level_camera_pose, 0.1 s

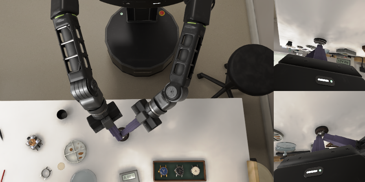R -81 843 23, 35 76 -54, 84 1 55, 0. L -56 844 41, -69 55 -48, 56 -1 -83, 0. Camera 881, -1 97 23, 100 1 0
R480711256535576446584501555000 L486711260431555452556499417000

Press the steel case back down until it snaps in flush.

R480720257534580450583500556000 L485719260433558454556499417000
